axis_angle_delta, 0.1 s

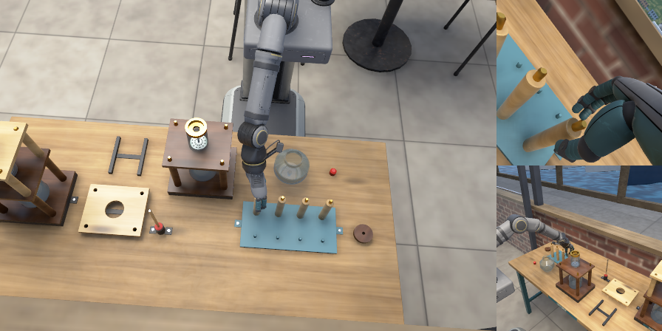R 664 -22 133, -1 0 -100, 99 17 -1, 39, tips 13 14 104, 18 65 105, 4 66 105. Base. Camera 1095 -57 1206, -45 0 -90, -6 100 3

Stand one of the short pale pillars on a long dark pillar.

position: 0.0 -0.1 -1.5; rotation: -0.23 -0.96 0.13 0.1; gripper: 3.9; thumb: 0.0 0.0 0.0; index: 0.0 0.0 0.0; middle: 0.0 0.0 0.0
